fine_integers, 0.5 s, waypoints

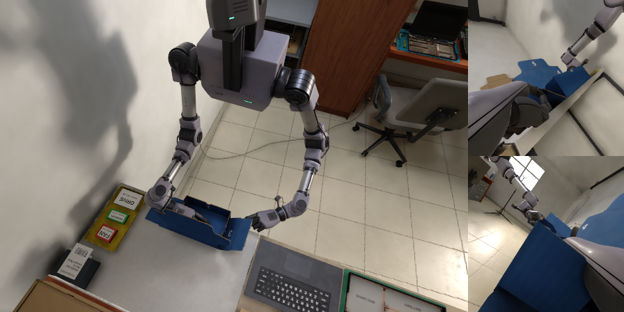R 480 -31 805, 5 41 -91, 6 91 41, 0, tips 33 78 94, 26 109 122, 5 40 64, -11 37 59, -27 36 54. L 413 195 812, 51 -58 -64, -42 48 -77, 0, tips 32 -78 95, 26 -108 122, 5 -40 64, -11 -37 59, -27 -36 55. Base. Camera 769 242 1921, -51 -18 -84, -35 94 1
47998,-3119,80509,1105,30384,6557,0,3253,7835,9434,2636,10930,12174,500,4019,6401,-1119,3715,5872,-2688,3636,5422,41309,19531,81244,-9098,24311,-11372,0,3244,-7823,9466,2617,-10750,12241,500,-4034,6373,-1121,-3732,5860,-2674,-3574,5467,0,0,0

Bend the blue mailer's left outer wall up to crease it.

47403,-3201,79305,1152,30460,6781,0,3264,7247,10022,2587,10384,12323,500,3988,6445,-1098,3719,5863,-2665,3664,5449,43098,17472,84241,-7087,27553,-9132,0,3238,-7785,9497,2726,-11325,11987,500,-4055,6376,-1101,-3760,5820,-2675,-3588,5532,-9,2,0
